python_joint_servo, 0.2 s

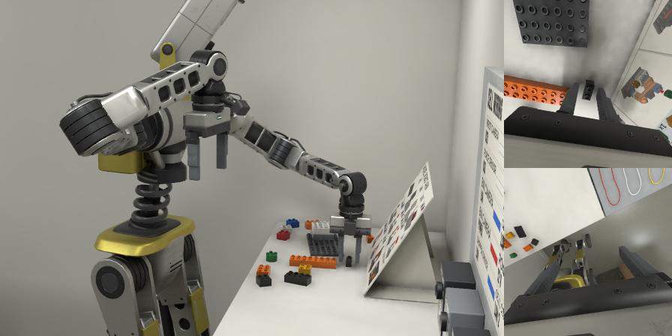R joints 113 68 -78 134 -59 107 -109, 270 -240 370, 0 0 -100, 0 -100 0, 110. L joints 31 53 -47 94 -122 84 -47, 416 324 23, 0 0 -100, 97 24 0, 33. Torso joints 475. Base. Camera 934 -1533 687, -39 89 -21, 91 40 1
right.servo_j([1.975, 1.193, -1.355, 2.335, -1.034, 1.875, -1.899])
right.gripper.move(0.110)
left.servo_j([0.545, 0.923, -0.814, 1.642, -2.128, 1.473, -0.813])
left.gripper.move(0.033)
torso.move(0.475)
base.move(0.000, 0.000, 0.000)

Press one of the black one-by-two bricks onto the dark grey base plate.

left.servo_j([0.541, 0.918, -0.818, 1.633, -2.133, 1.463, -0.815])
